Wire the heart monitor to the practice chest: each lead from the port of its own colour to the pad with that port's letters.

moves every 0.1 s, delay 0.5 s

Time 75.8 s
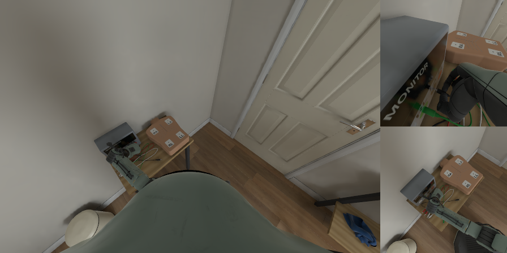C554 R387726356457589517570521568000t523544628i526568631m508555575r486553567e460654272

R497496503496500496500
R496495505493500493500
R495495507492500492500
R494495507493500493500
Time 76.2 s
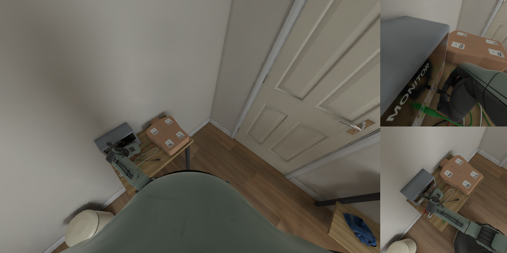C554 R387726356457589517570521568000t523545628i525568631m508555575r486552568e460654272

R494497506
R493497506
R492497507499500500500
R491498508
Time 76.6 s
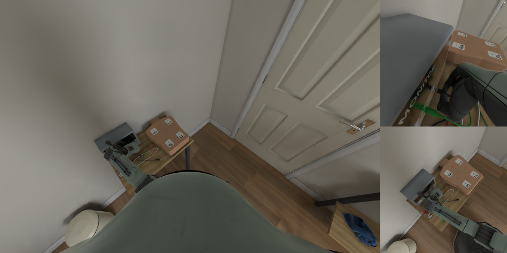C554 R387725356462592511571521567000t523545628i525567631m508555575r486552568e456651275

R490498509t504524485
R491498507
R500501500500500500500
hold
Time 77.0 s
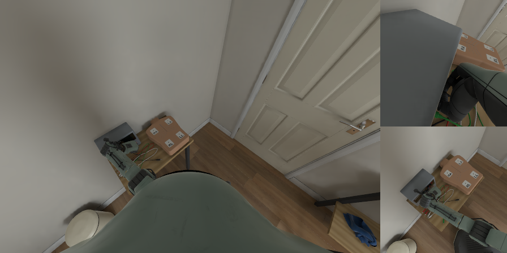C554 R385725357468595505573521565000t522545628i525568631m508555575r486552568e450646280

hold
R499501501
hold
hold
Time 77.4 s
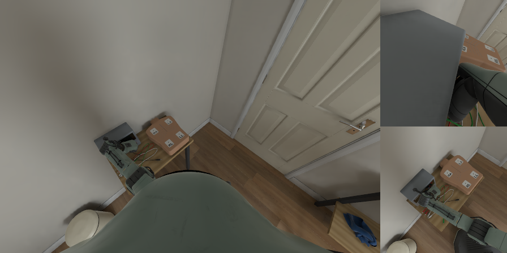C554 R384725358469595504573521565000t520545628i524568631m508555575r486552568e448643282

Rt503516491i503484490
R500500501t501504498i501496498
Rt500499500i499500500
Ri499501500
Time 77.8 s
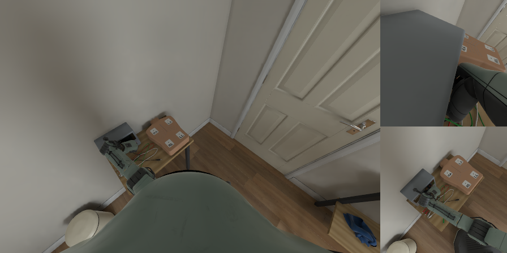C554 R385725358469595505573521565000t521545628i524568631m508555575r486552568e449644281

R500499501t500499500i499501500
Rt500499500i500501500
R501498500t500496500i499503500
R502495500i499504499
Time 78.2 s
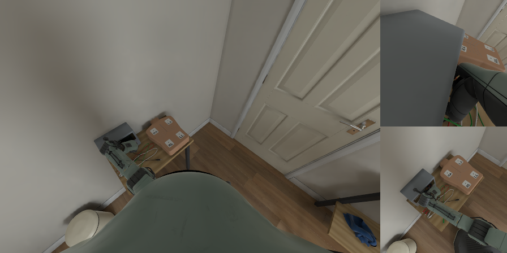C554 R385724358469595505573521565000t521545628i526568631m508555575r486552568e449644281

R503491499t501497500m500499503r500499502
R503489499500499500500t501499500i500502500m500499507r500499506
R503490498502493500500t501500500m500500508r500499506
R503489497504487501500t501500500m500500507r500499507
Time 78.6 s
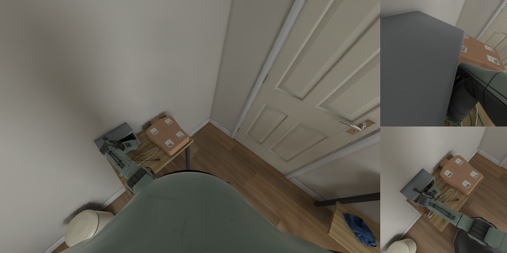C554 R385724358469595504573521565000t520543628i524570631m508555575r486552568e449644281

R502486493505481501500m500500506r500499506
R501482489507477501500i500499499m500499505r500498505
R501480484508476502500m500500503r500499503
R500478480507475502500m500500502
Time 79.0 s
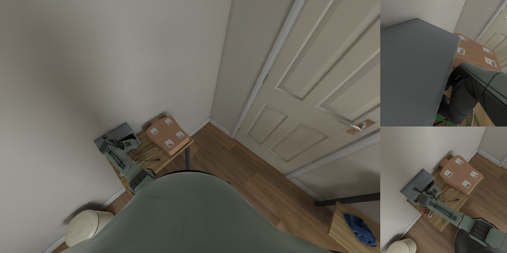C554 R386720357469595504572521567005t521539628i524574631m508553580r486550571e451646279

R499476476507474502500m500500502r500500501
R498474473508474502500
R497474471508474502500m500499501
R497473470507474502500
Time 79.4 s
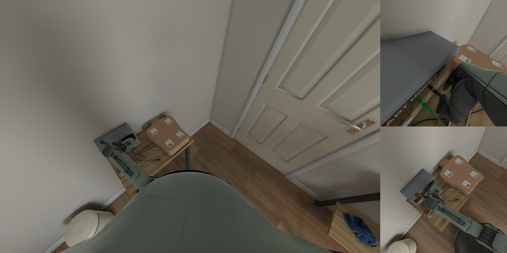C554 R387713354466594503548514587005t522539628i524574631m508553587r486549579e461654272

R497473469507474501500
R496473468507474501500
R496473468507474502500
R497474470506475502500
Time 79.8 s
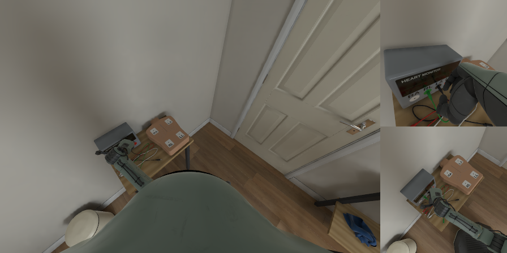C554 R386702342464593500510504599004t522539628i524573630m508553589r486548580e474661261

R498478476505478502500
R498483482504482502500
R498489488502488501500
R498494493501493500500
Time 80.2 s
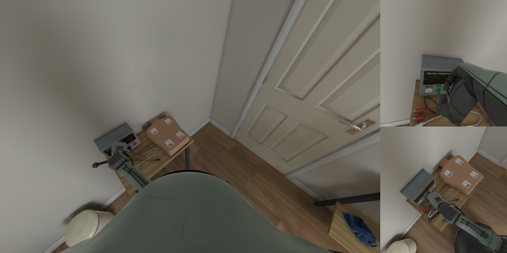C554 R385690328464593497471492595004t522539628i524573630m508552589r486548580e483665254

R499497497
R500499499500499500500
hold
hold
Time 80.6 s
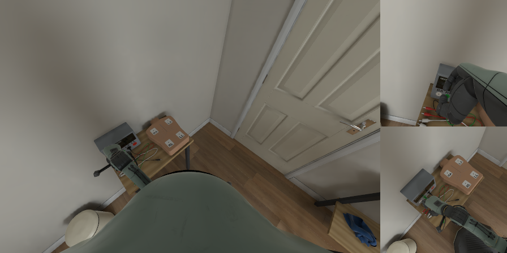C554 R384680318463593493444484581004t522539628i524573630m508552589r486548580e488666251

hold
R500502500
R500507500e500508500
R500513500e500515500
R500518500e500519500
R500522500e501520499
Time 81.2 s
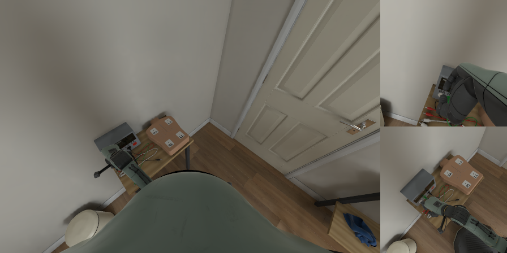C554 R384679317464593492440483579004t522539628i524573630m508552589r486548580e488666251

R500525500e502521499
R500523500e501521499
R500521500e501520500
R500520500e501520500
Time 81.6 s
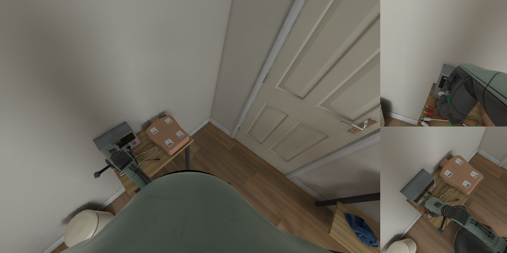C554 R384680317464593492440483579004t522539628i524573630m508552589r486548580e488666251

R500520500e501520500
R500519500e500520500
R500519500e500520500
R500519500e500520500
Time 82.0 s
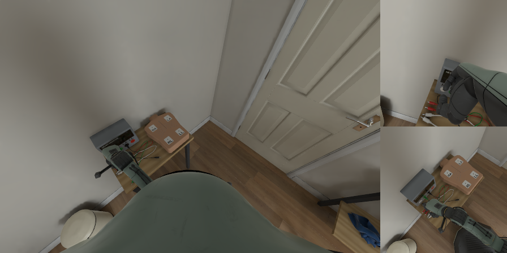C554 R384681317464593492440483579004t522539628i524573630m508552589r486548580e489666250

R500519500e500520500
R500519500e500520500
R500519500e500520500
R500520500e500520500
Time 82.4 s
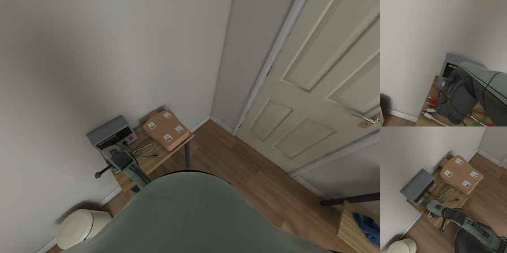C554 R384681317464593492441483579004t522539628i524573630m508552589r486548580e489666250

R500520500e500520500
R500520500e500520500
R500519500e500520500
R500518500e500520500
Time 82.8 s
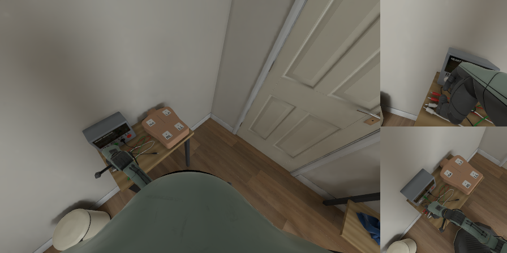C554 R384681317463593492441483579004t522539628i524573630m508552589r486548580e489666250

R500514500e499520501
R500509500e499515501
hold
hold
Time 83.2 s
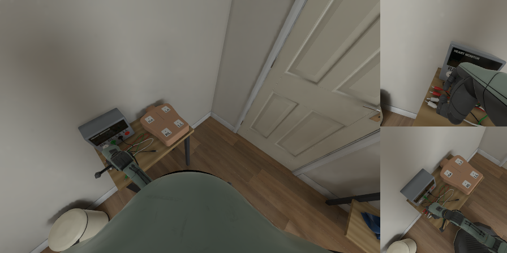C554 R384681317464593492441483579004t522539628i524573630m508552589r486548580e489666250

hold
hold
hold
R497508495500502501500
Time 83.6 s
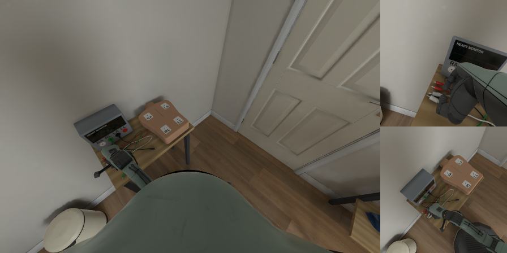C554 R384679317463593492441483579004t522539628i524573630m508552589r486548580e488666251

R493515490500505501500
R495516492
R499514496
R503509497500499500500
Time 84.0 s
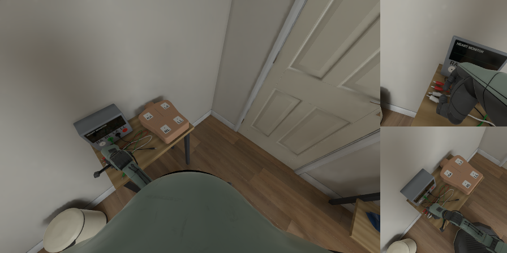C554 R384679317463593492441483579004t522539628i524573630m508552589r486548580e488666251

R505505495500498500500
R505502495499497500500
R505501494497497498500
R507501491494497495500
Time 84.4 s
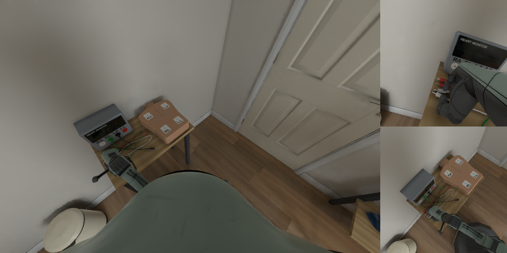C554 R382685314463593494444483581004t522539628i524573630m508552589r486548580e490666249

R508501489491497493500
R505502493491497493500
R501504498492497493500t500501500i500499500
R500504501495498496500t500504500i500496500
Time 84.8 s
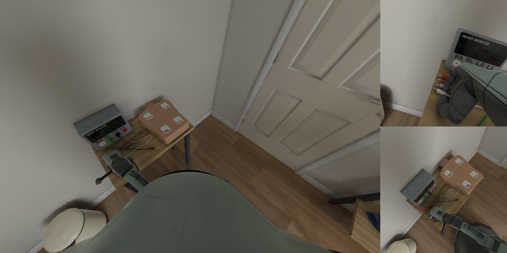C554 R384687312463593492441484579004t522539628i524573630m508552589r486548580e492666247

R498501502498500499500
R498500502t500504501i500496501
R498501502t500498500i500499500
R499500502t501507496i501492496m500500498r500500498
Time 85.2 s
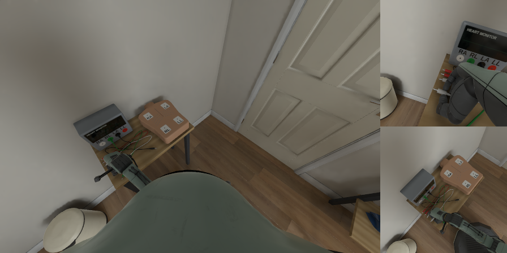C554 R386688308473594479437499578004t522539628i524573630m508552589r486548580e489666249

R499500501t502517490i503484490m500500496r500500496
R499496500t504525485i505479485
R500491500m500500496r500500496
R500483500t503521488i501481489m500500496r500500497
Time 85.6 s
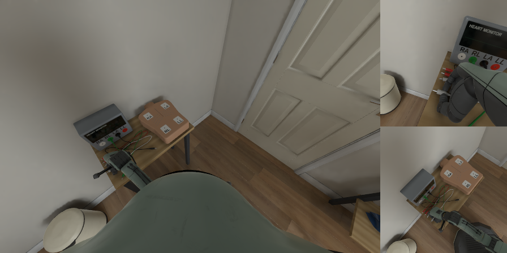C554 R386688309475594476437503577000t522543629i524569631m508552589r486548580e486665252

R500479500t502517491i502484491m500500496r500500497
R500486500t502512494i502488494m500500496r500501497
R500495500t502511495i502490495m500500496r500501497
Rm500500496r500501497
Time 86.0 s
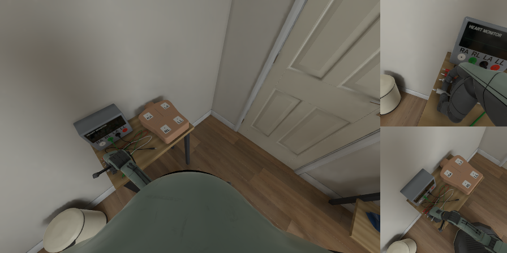C554 R386687309475594476437503577000t522544628i527567629m508552586r486548576e486665252

hold
Rm500501497r500501497
hold
hold
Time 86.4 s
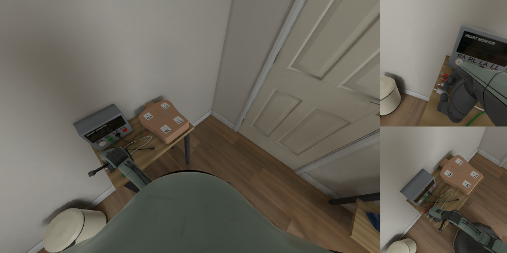C554 R386681309475594476437503577000t522544628i525567630m508552581r486549572e484665254

R502492504503498498500m500501499r500501499
R505484510508496495500
R510479520514493492500
R514476529519491490500
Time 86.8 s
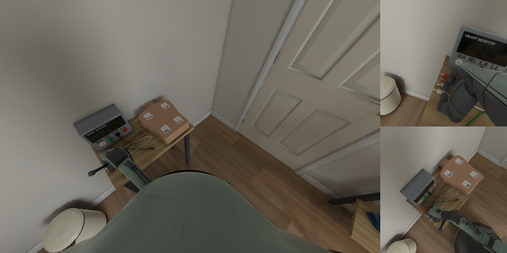C554 R386681309475594476437503577000t522544628i526568630m508553576r486550569e484665254

R518473538522490488500t502512493i501488493
R522473544522490488500
R523476548520491489500
R524479550519491490500t503515492i503486492
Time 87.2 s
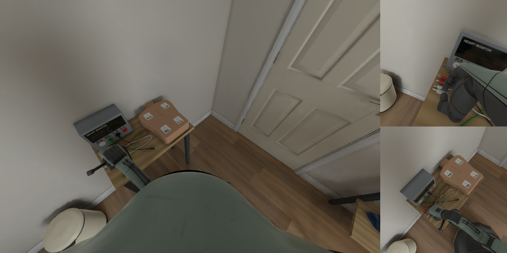C554 R388676312481597483433500575000t522544628i526568630m508554575r486551567e482664256

R524482550519491490500t503517491i503484490
R525484551519492490500t503520489i504482488
R525487552519492490500t503522487i504480486
R524490552519492490500t504524485i504477484
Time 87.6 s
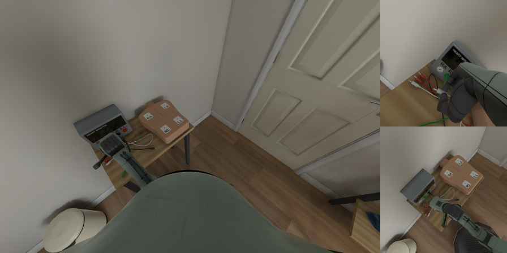C554 R397665332498599514422490562000t522544628i524567630m508554575r486551567e477662262

R524494553520491490500
R524497553521490489500
R522501552522490489500
R519505549522490489500
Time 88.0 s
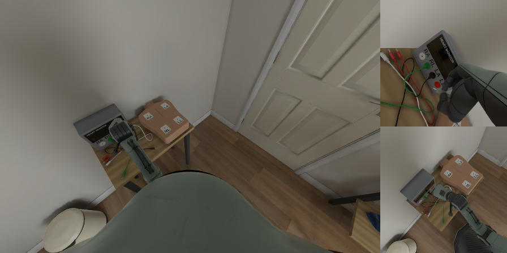C554 R409656356509591542413487547000t523545628i526568630m508554575r486551567e475660269

R514508538520491490500
R509509527517492492500
R504509517513494494500
R501509511509496496500
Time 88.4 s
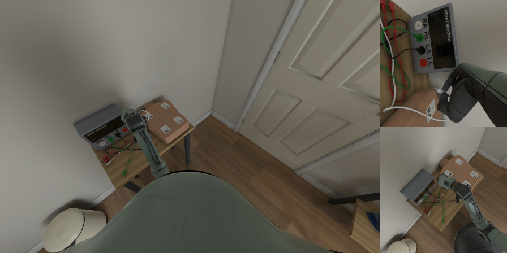C554 R420653381515572568405491530000t523545628i525568630m508554575r486551567e478659275

R499508507505498498500t503522486i505479485
R499507504t502518489i504482488m500500499r500501499
R499504502t502514492i503486491m500501498r500501498
R499502501t501510495i502489494
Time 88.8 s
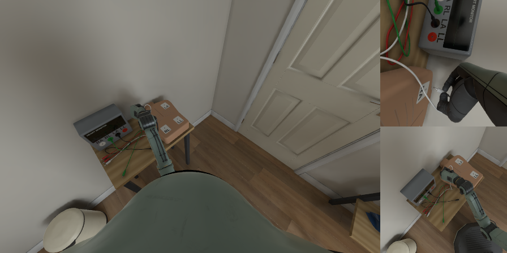C554 R425655397513548587401498516000t523545628i525568630m508554575r486551567e483659276

Rt501511494i502488494m500501500
Rm500499501r500500501
hold
hold
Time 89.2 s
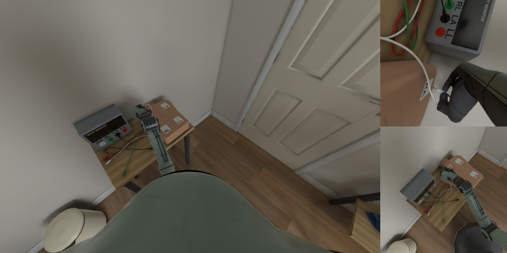C554 R425658401512542590401500514000t523545628i525568630m508554575r486552567e484660275

hold
hold
hold
R500501500
R500503500
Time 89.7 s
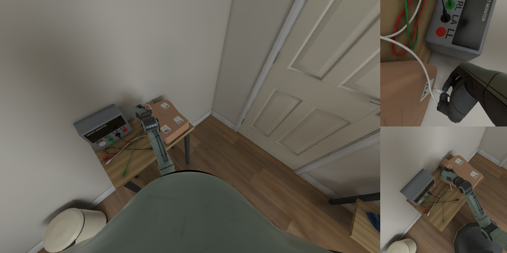C554 R425658401512542590401500514000t523544628i524568631m508554575r486552566e483660275

R500504500
R500504500
R500504500
R500504500
R500505498503500500500
R500506497505500500500
R500504498504500500500
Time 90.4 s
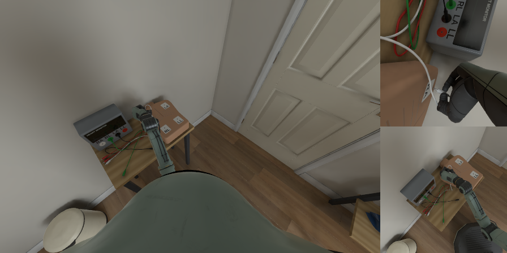C554 R425659401512542590401500514000t523544628i524568631m508554575r486552567e484660275

Rt502515493i503486492m500500501r500499501
Rt503517491i504483490
Rt503520489i504481488
R500502499t503523486i504478485
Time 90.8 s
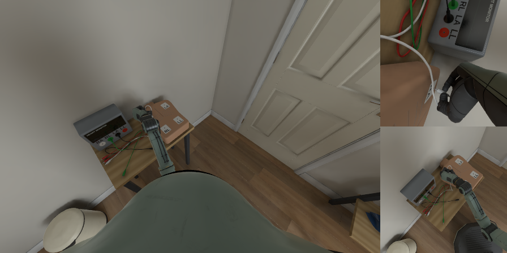C554 R425661401512541591401500514000t523544628i524568631m508554575r486552567e484660273

R500503498503500500500t504525484i505476483
R500505497507500500500
R500507496507500500500i505475483
R500507497505500500500t504525484
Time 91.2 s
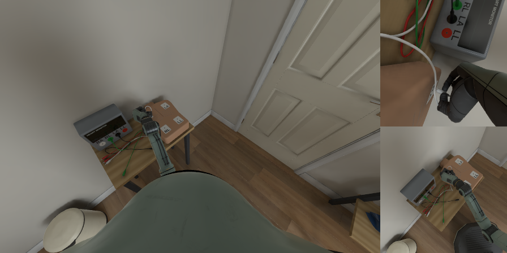C554 R425662400512537592401499514000t522545628i525568631m508554575r486552567e485661272

R501508498
R501509498
R501510498499500500500
R502512498
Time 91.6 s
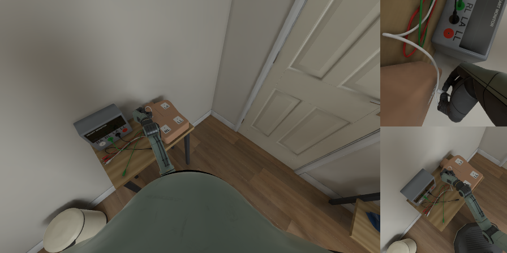C554 R425662400513532594401498514000t522545628i525568631m508554575r486551567e486662270

R502512498
R502512497t506525483i506474481
R502515497
R502516497
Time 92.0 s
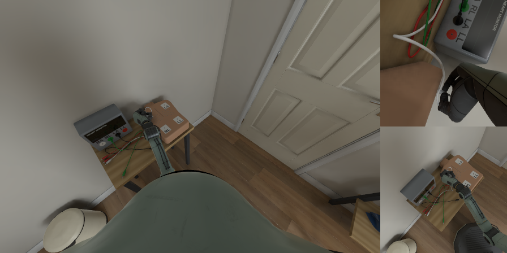C554 R425663399512527595401497514000t521546628i525568631m508554575r486551567e486662268

R502518497
R501520497
R500501501500500500500
hold
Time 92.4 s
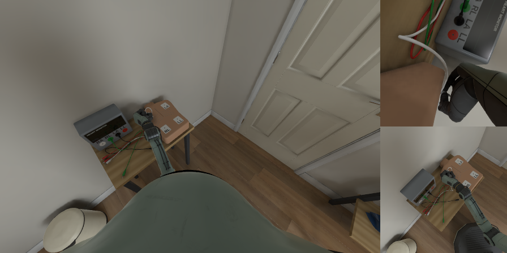C554 R425664400512527595401496514000t521546629i524569632m508554575r486551567e487663267

R500501501
hold
hold
hold
